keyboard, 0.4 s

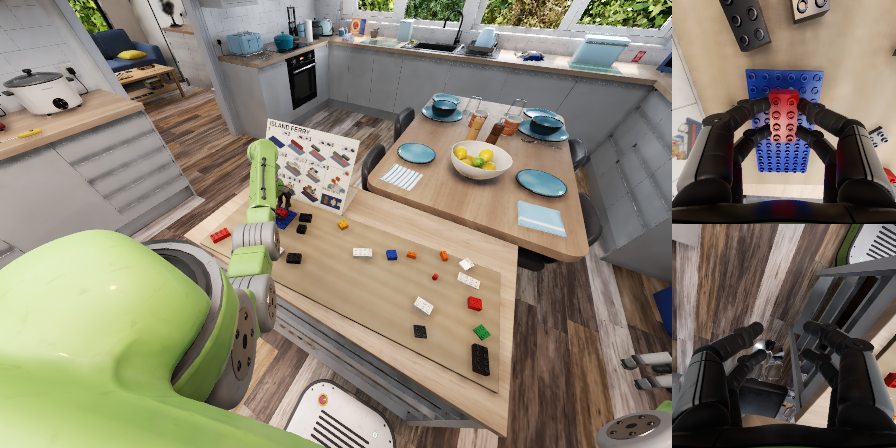R 667 569 71, 0 100 0, -100 0 10, 43, tips 18 -30 147, 18 29 147, -18 29 147, -18 -30 147. L -226 625 623, 0 100 1, -46 1 -89, 25, tips 18 20 146, 18 -21 146, -18 -21 146, -18 20 146. Base. Camera 677, 0 75 66, 100 0 0

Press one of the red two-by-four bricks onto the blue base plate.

L> d1 f2 s1 x14
